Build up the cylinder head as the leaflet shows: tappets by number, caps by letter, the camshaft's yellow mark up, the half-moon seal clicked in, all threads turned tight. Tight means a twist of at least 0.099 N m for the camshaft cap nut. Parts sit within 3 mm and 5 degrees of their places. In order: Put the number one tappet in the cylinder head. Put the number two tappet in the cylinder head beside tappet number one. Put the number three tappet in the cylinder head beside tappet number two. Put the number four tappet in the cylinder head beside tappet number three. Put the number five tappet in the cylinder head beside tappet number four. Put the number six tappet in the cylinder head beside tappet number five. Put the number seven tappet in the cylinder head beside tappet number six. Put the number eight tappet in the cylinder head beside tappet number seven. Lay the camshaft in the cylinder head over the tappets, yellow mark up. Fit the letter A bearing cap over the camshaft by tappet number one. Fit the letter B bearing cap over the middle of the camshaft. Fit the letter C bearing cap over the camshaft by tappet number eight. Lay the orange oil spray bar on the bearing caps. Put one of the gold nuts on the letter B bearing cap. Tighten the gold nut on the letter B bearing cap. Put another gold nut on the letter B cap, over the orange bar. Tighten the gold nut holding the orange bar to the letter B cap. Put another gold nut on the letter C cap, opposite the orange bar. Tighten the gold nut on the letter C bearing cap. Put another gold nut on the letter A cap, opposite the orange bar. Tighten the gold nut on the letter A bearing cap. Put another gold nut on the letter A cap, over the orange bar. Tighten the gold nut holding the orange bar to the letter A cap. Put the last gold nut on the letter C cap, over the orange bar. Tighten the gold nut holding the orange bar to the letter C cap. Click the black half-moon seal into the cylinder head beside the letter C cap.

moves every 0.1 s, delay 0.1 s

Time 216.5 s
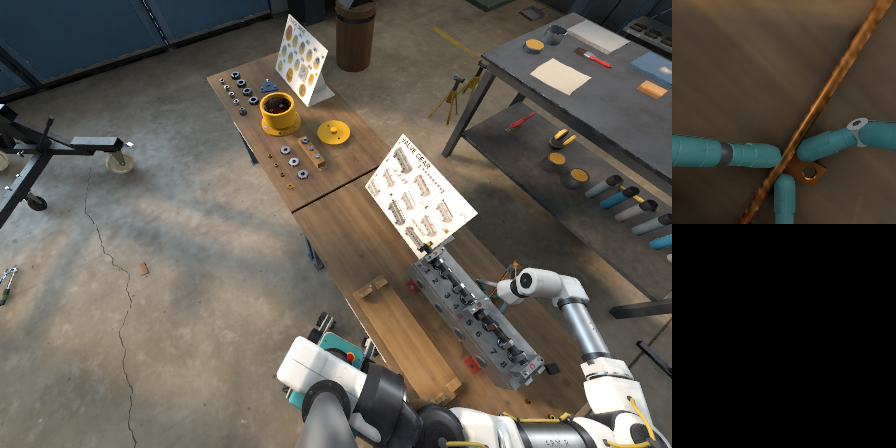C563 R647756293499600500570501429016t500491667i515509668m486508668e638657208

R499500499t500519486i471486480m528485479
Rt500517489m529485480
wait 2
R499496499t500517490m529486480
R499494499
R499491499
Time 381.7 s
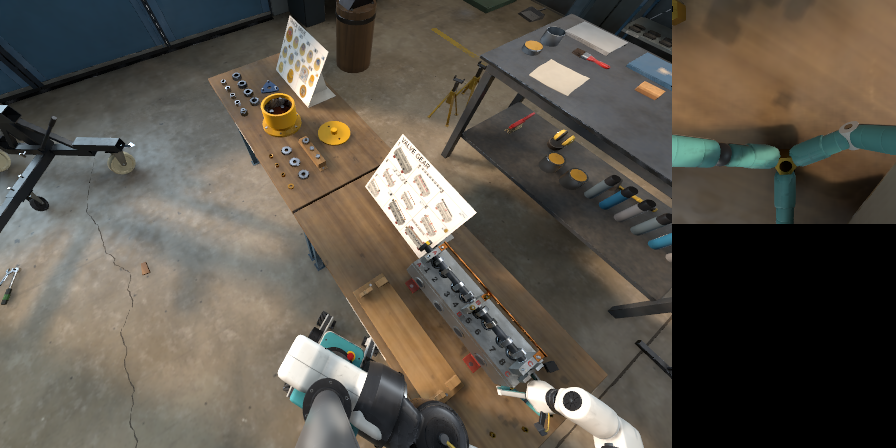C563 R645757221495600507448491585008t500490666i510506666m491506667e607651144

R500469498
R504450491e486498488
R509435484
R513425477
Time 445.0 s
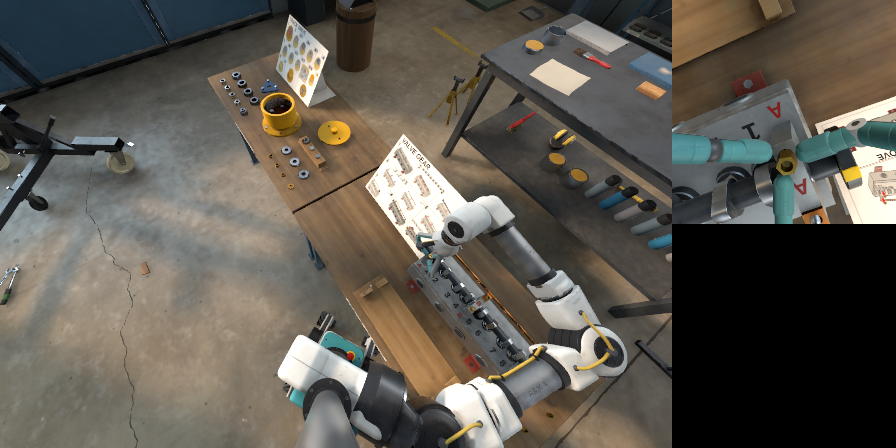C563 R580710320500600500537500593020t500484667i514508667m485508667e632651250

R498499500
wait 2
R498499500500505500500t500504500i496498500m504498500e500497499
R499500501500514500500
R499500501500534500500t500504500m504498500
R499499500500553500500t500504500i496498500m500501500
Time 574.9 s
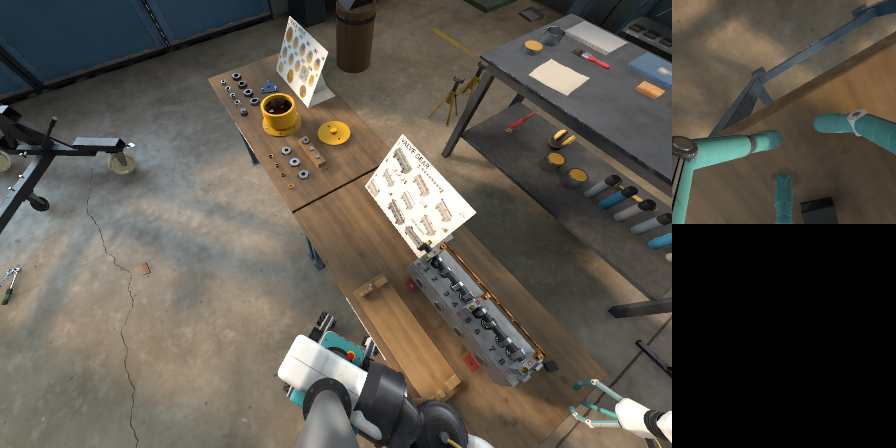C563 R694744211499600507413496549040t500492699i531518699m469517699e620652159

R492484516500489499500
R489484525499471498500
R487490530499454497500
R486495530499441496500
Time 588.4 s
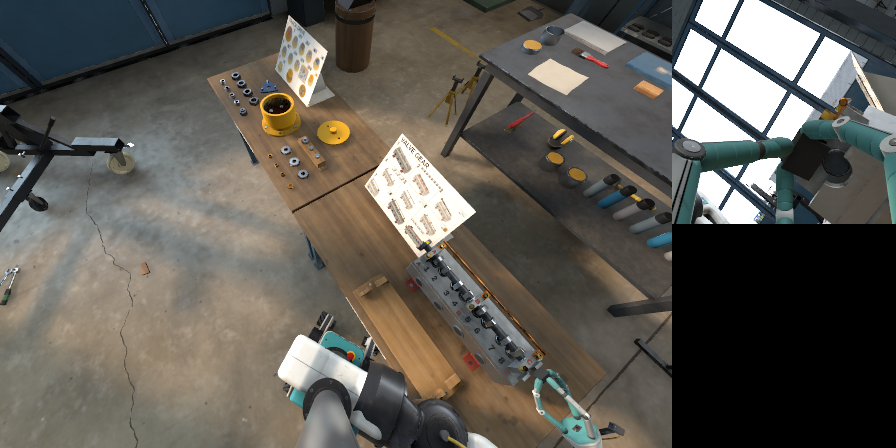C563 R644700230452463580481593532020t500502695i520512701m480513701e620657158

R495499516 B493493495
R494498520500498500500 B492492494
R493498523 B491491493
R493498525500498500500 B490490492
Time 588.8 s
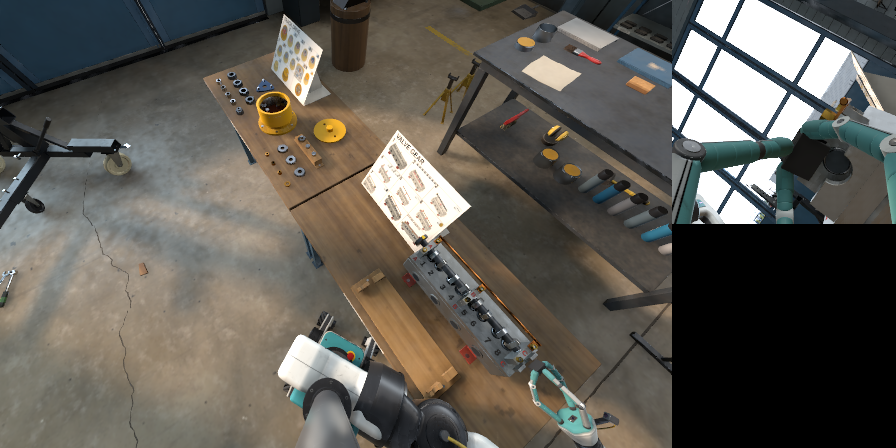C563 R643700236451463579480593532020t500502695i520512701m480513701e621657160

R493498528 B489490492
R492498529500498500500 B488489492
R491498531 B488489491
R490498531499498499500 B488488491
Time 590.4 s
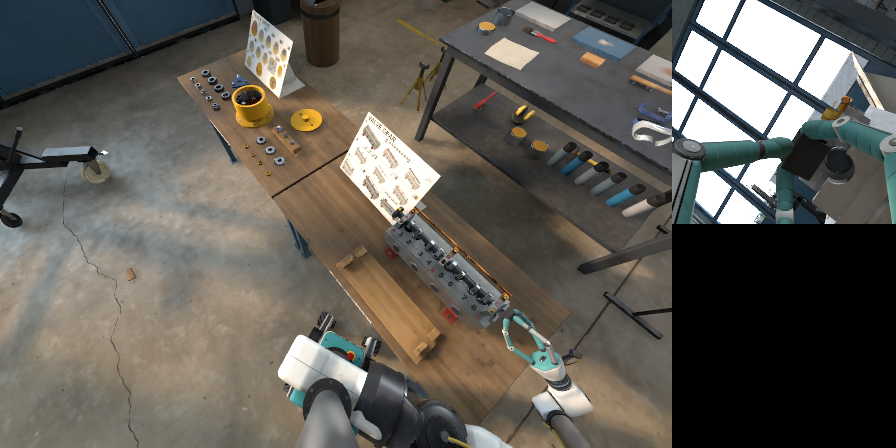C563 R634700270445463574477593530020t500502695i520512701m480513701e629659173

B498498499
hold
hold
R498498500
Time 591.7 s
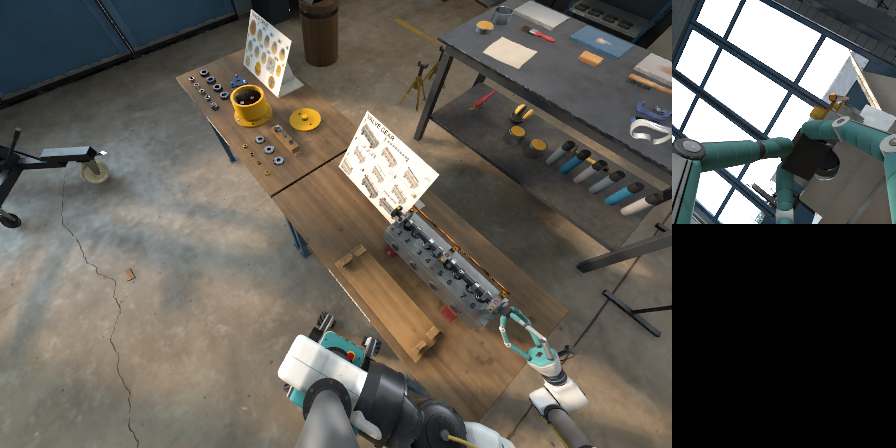C563 R634704272444462574477593530020t500502695i520512701m480513701e631660178

R497500502
R496499503499500499500
R495498504498500498500
R495497504496500497500
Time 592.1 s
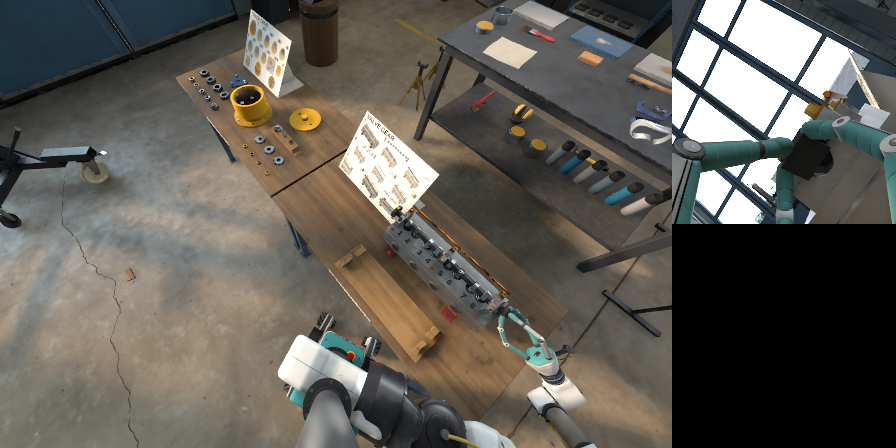C563 R634705273444462574477593530020t500502695i520512701m480513701e631661179

R495496503494500495500
R495495503492500494500
R495495502491500493500
R496495502491500493500
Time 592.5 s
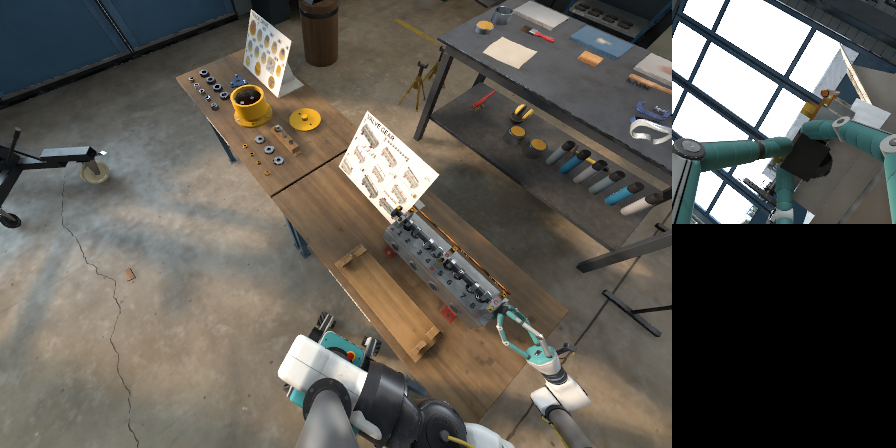C563 R633705274443467575480595526020t500502696i520512701m480513701e630659175

R496495502491500492500
R497495502490500492500
R497495502490500492500
R497496502490500492500
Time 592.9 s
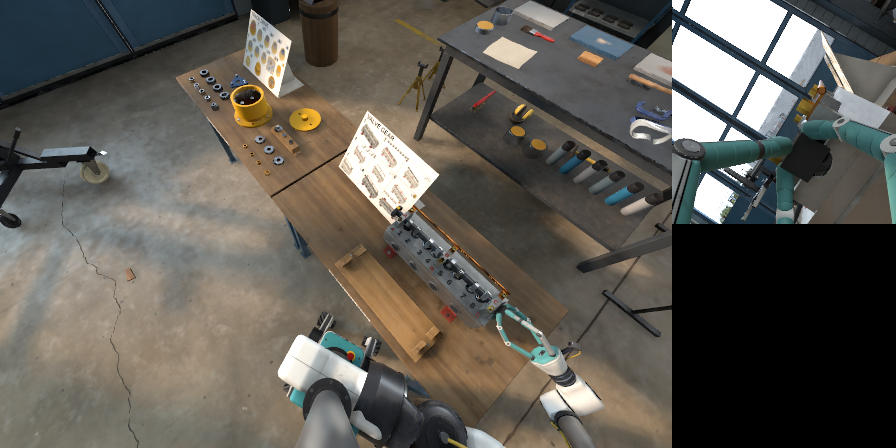C563 R632705275440482578489598514020t500502696i520512701m480513701e626658168

R496497502491500492500
R497498501491500493500
R498500501494500495500
R498502500
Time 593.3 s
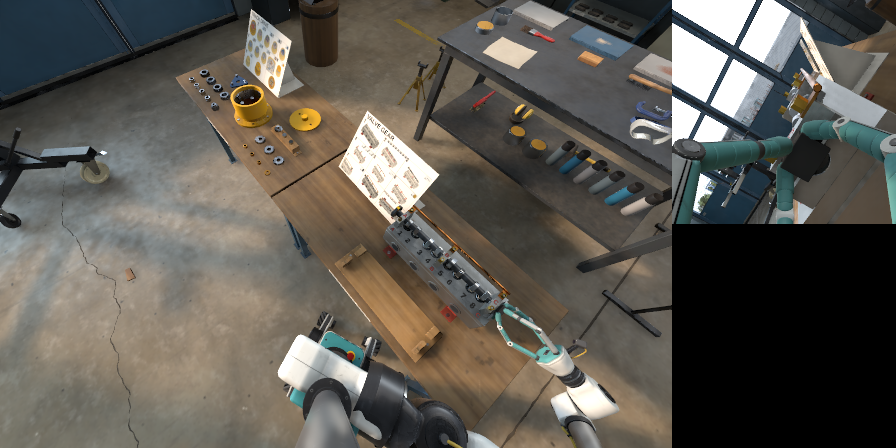C563 R631705276439496579498600503020t500502696i520512701m480513701e623657163

hold
hold
hold
hold
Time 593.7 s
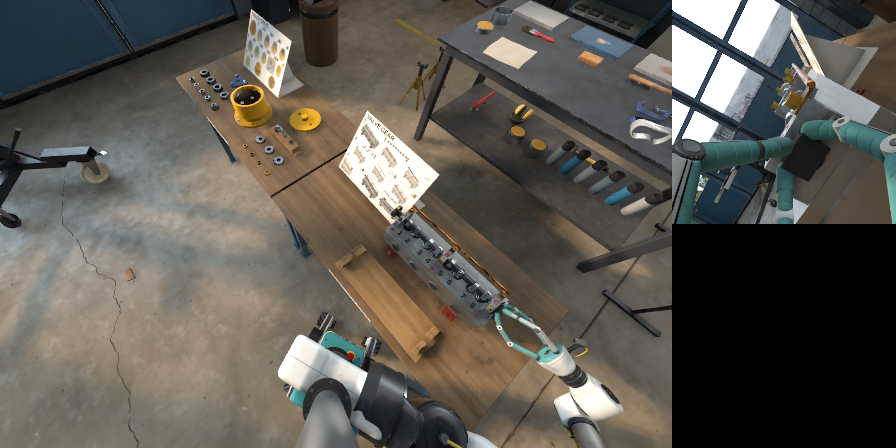C563 R631706276439500579500600500020t500502696i520512701m480513701e623656162

R498498500496500497500
R498497500492500493500
R497496501488500490500
R497496501485500488500t500498502
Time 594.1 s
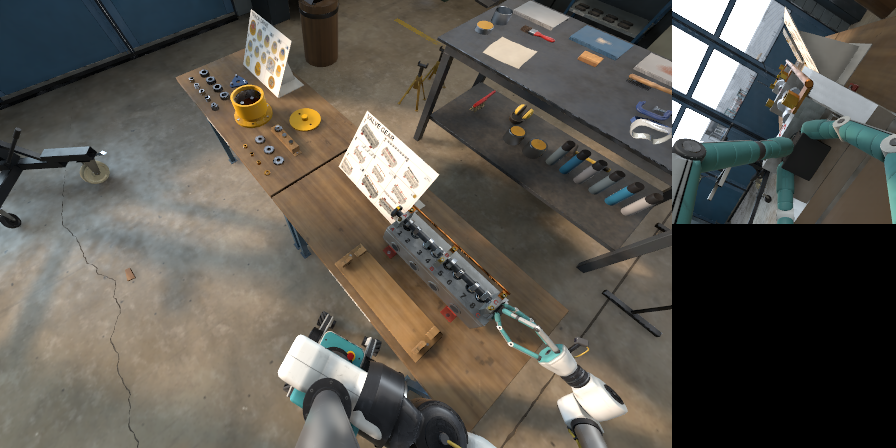C563 R631706276439506579504600496020t500502695i520512701m480513701e622656161

R497496501483500487500t500496503
R497496501481500485500t500496503
R497496501482500485500m512500497
R497497501482500486500t500501499i486499497m511501498
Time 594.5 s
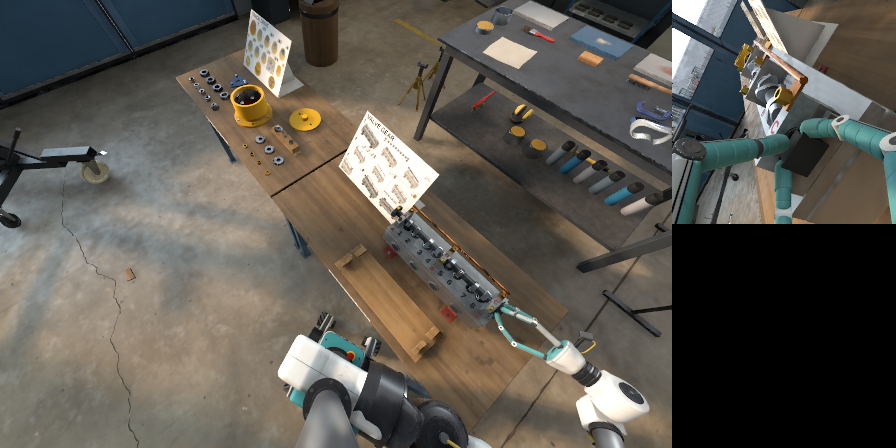C563 R631707277442529576518596477018t500498698i521510701m481510701e619654156

R498499501484500487500t500502498
R498500500486500489500
R499503500488500491500
R499505499491500493500t500504498m509503498
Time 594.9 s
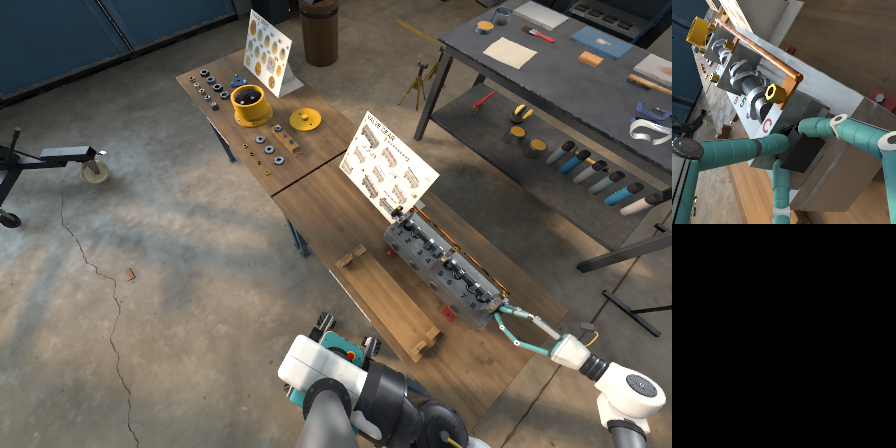C563 R631707277447550569531587461018t500498698i521509701m480508701e618652155

R500507498494500495500t500508498i489502498m508503499
R500510497t500511496i490503498m508505499
R501512497
R501514497t500513495i489503498m509505499
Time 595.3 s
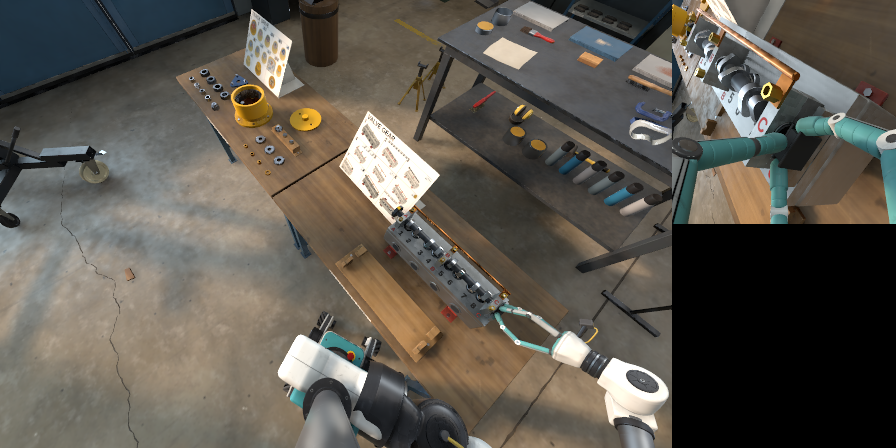C563 R632708277450556566535583456018t500497698i521507701m480506700e619651155

R501516497m506503499
R500518497
R500519498
R500520498
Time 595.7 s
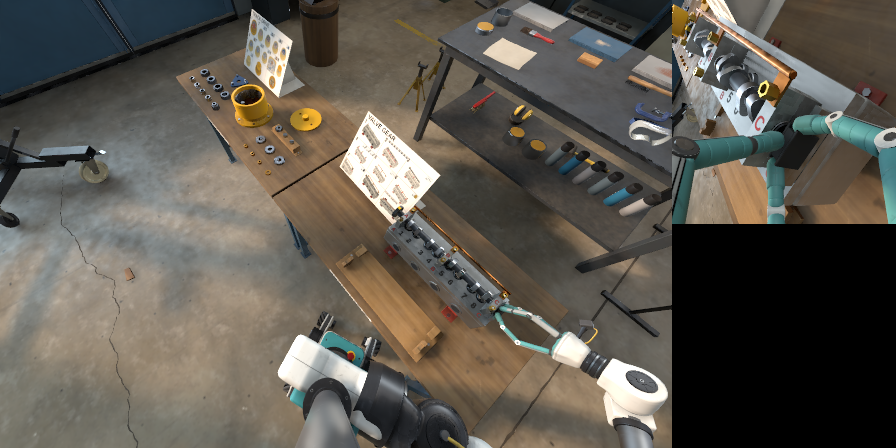C563 R633709277450556567535583457019t500493699i520503700m480503700e620651156

R500520498
R499520499m504505500
R499520499i494505499
hold
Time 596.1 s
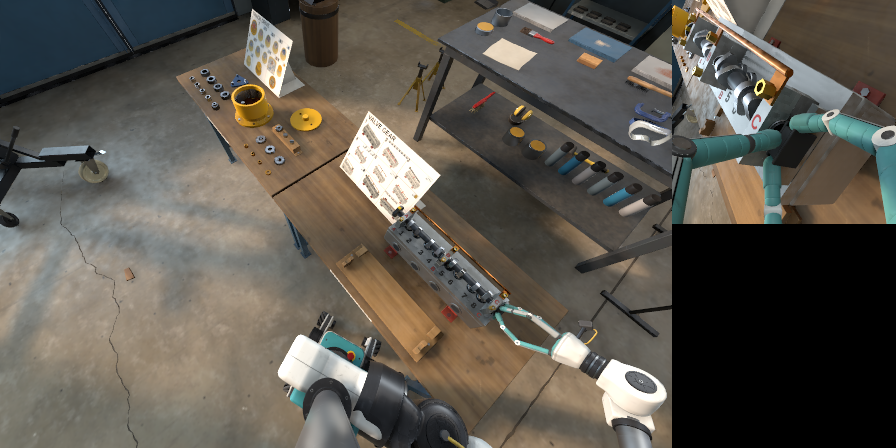C563 R634710277450555567535583457020t500491699i520501700m480500699e621651156

Rt500512497
Ri493507500
hold
hold
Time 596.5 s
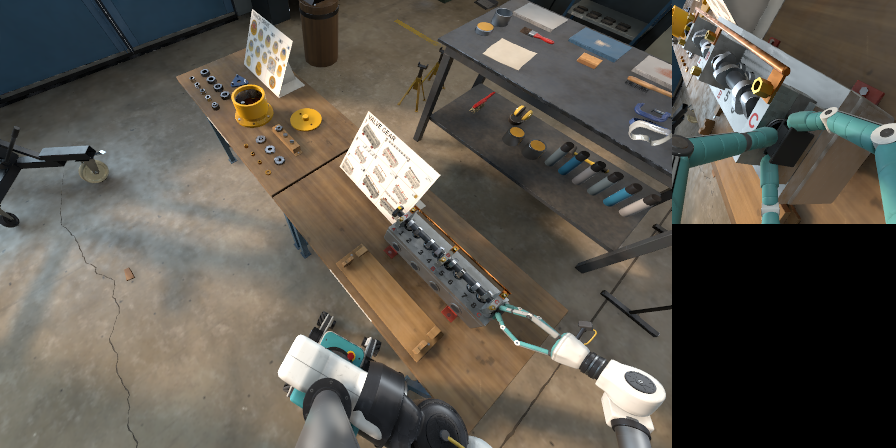C563 R634710277450555567534584457023t500487700i521498699m480497699e621651156

R498506500498500499500t500478499i506518499m494519500
R498496500499500500500t500487497i495512496m504513497
R499491500500500500500t500496495i486507494m513508495
R500490498t500508496m512507497
R501491497t500506497i486502495m513503496
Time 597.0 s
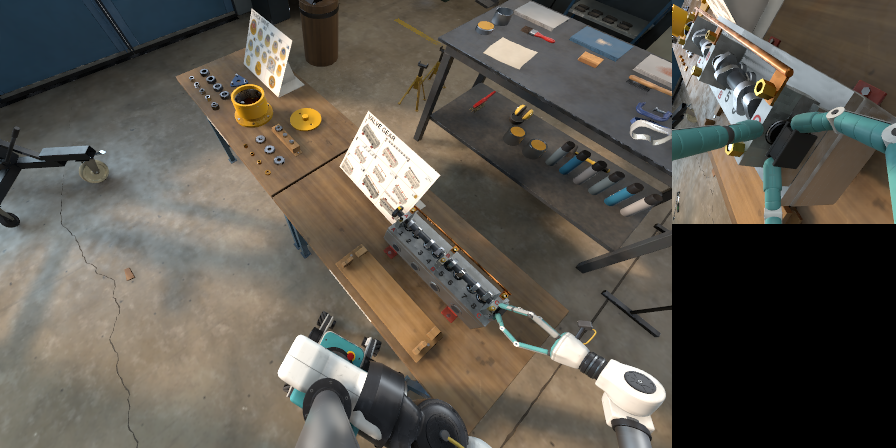C563 R632709276450555567535583457032t500475697i522502696m480502696e619651154

R502490495m513501495
R505485491
R510478485e494501492
R516466476
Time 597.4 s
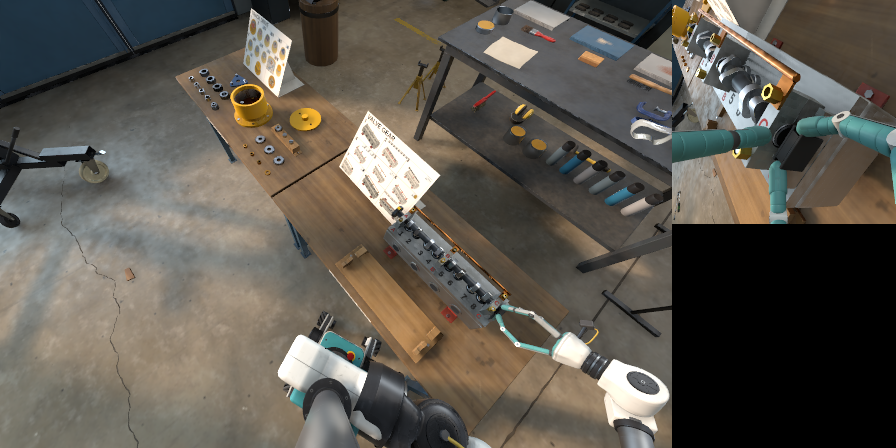C563 R631707276450555567535583457030t500481694i522507696m478506697e618650154

R520457472t500500498i494499496m506499496
R522450470i500500498m500500498
R521448469t500480497i526515499m474515499
R519453471t500483499i524514505m476514505
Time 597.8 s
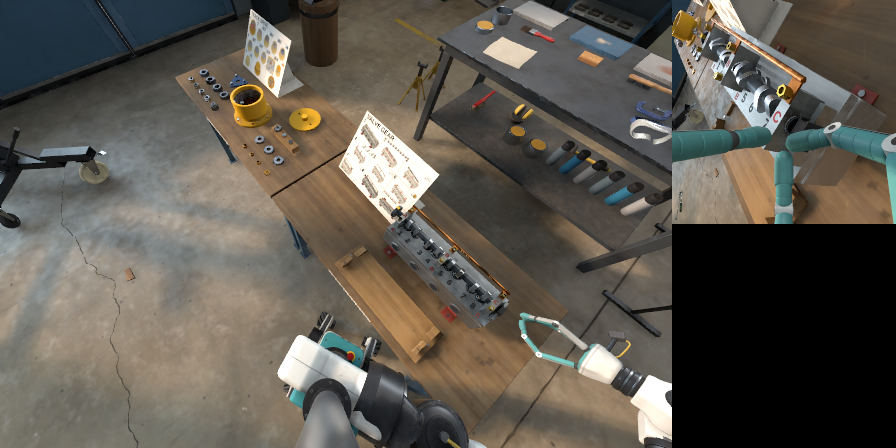C563 R637695268451555567535583457011t500482692i508504690m492504690e614649151

R516461475t500494500i508505501m491505501
R510475484t500498494i505503495m495503495
Rt500503498i494497496m506497496
R500495498t500509496i489494495m511494495
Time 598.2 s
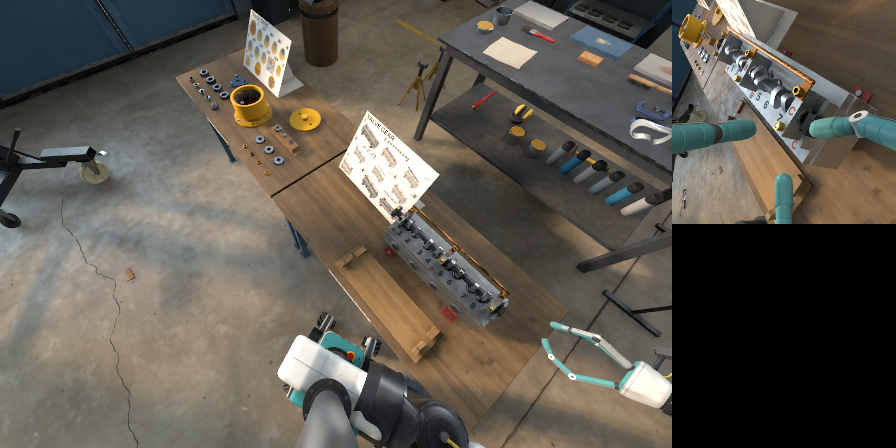C563 R643682260451555567535583457047t500468690i525515691m475515691e613648150

Rt500498500i503502500m497502500
Rt500502497i498499498m502499498
Rt500491496i512506496m489506496
Rt500500499i500500499m500500499
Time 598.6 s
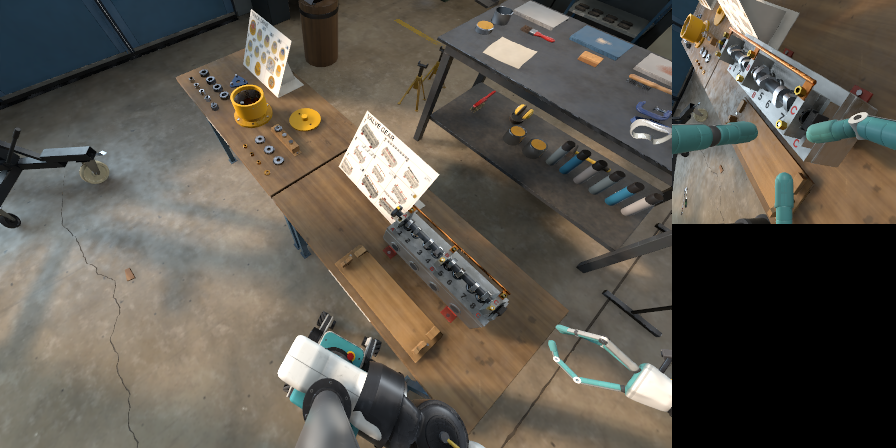C563 R644681259450555567535583457047t500469687i525515688m475515688e613648150

Rt500494498i507504497m493504497
hold
R498500499
hold
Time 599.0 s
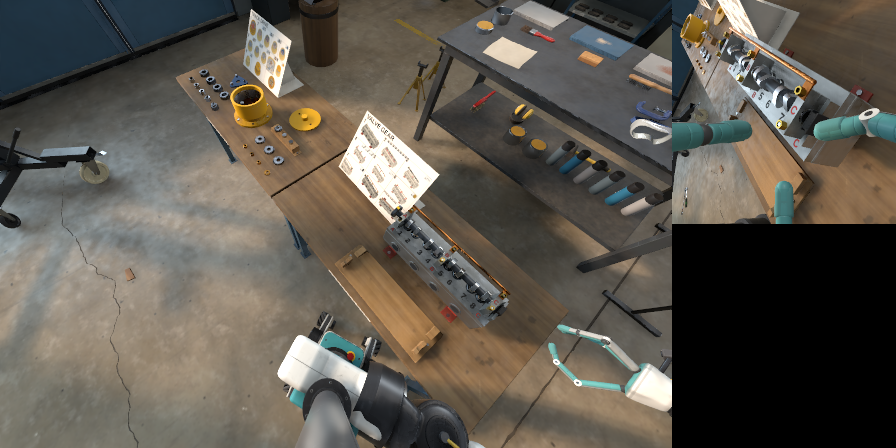C563 R644681259450555567535583457057t500464684i530517684m470517684e613648150

hold
hold
hold
R499498500
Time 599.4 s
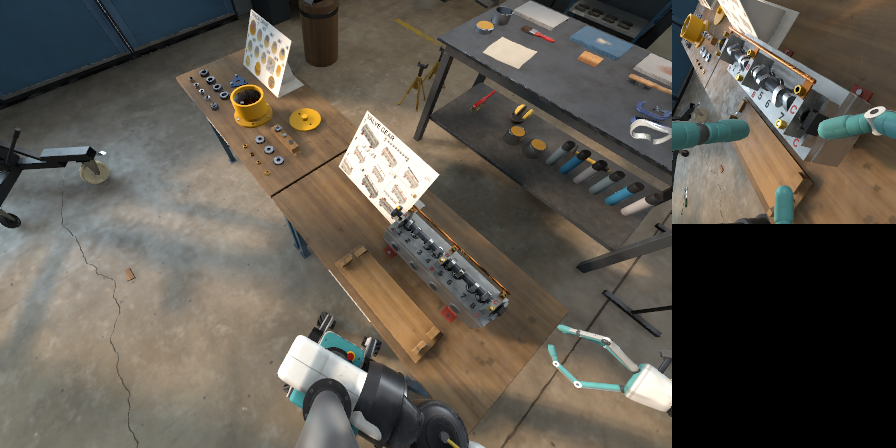C563 R644681259450555567535583457060t500463683i532518683m469518683e613648150

hold
hold
R498499500
hold
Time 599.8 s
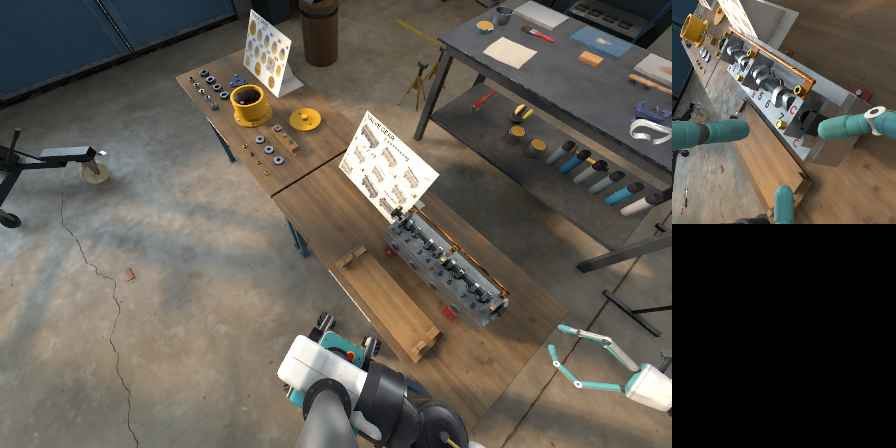C563 R644681259450555567535583457060t500463683i532518683m469518683e613648150

hold
hold
hold
hold
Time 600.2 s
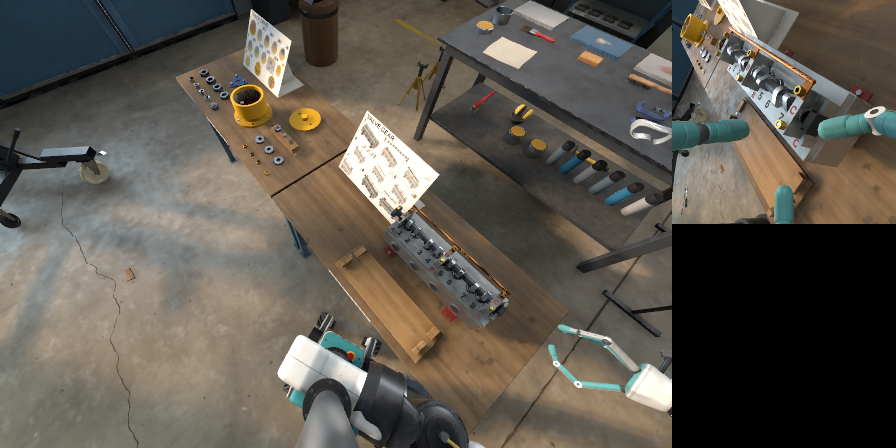C563 R644681259450555567535583457060t500463683i532518683m469518683e613648150

done
